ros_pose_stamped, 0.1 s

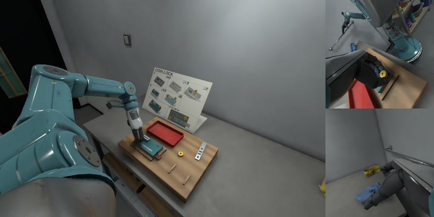R 425 -269 227, 36 77 -53, 92 -38 6, 96, tips 15 -12 123, 21 106 124, 4 106 125. L 300 530 90, 1 -1 -100, 6 100 0, 22, tips 14 -28 123, 24 -65 125, 6 -65 125. Base. Head 55 34. Camera 124 72 570, 48 68 -55, 82 -58 0
right_pose: {position: {x: 0.4248, y: -0.2694, z: 0.2265}, orientation: {x: -0.718, y: -0.498, z: -0.419, w: 0.246}}
right_gripper: {position: 0.0960}
right_thumb: {thumb_x: 0.0150, thumb_y: -0.0120, thumb_z: 0.1231}
right_index: {index_x: 0.0212, index_y: 0.1056, index_z: 0.1243}
right_middle: {middle_x: 0.0040, middle_y: 0.1063, middle_z: 0.1253}
left_pose: {position: {x: 0.2996, y: 0.5298, z: 0.0897}, orientation: {x: 0.029, y: 1.000, z: -0.002, w: 0.004}}
left_gripper: {position: 0.0222}
left_thumb: {thumb_x: 0.0142, thumb_y: -0.0282, thumb_z: 0.1235}
left_index: {index_x: 0.0242, index_y: -0.0655, index_z: 0.1250}
left_middle: {middle_x: 0.0055, middle_y: -0.0655, middle_z: 0.1246}
base: {forward: 0.0000, left: 0.0000, turn_left: 0.000}
head: {pan: 0.953, tilt: 0.588}

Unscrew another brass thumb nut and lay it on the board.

right_pose: {position: {x: 0.4250, y: -0.2693, z: 0.2264}, orientation: {x: -0.718, y: -0.498, z: -0.419, w: 0.246}}
left_pose: {position: {x: 0.2995, y: 0.5298, z: 0.0887}, orientation: {x: 0.274, y: 0.962, z: -0.001, w: 0.000}}
left_gripper: {position: 0.0221}
left_thumb: {thumb_x: 0.0141, thumb_y: -0.0284, thumb_z: 0.1234}
left_index: {index_x: 0.0240, index_y: -0.0652, index_z: 0.1249}
left_middle: {middle_x: 0.0055, middle_y: -0.0657, middle_z: 0.1246}
head: {pan: 0.952, tilt: 0.588}
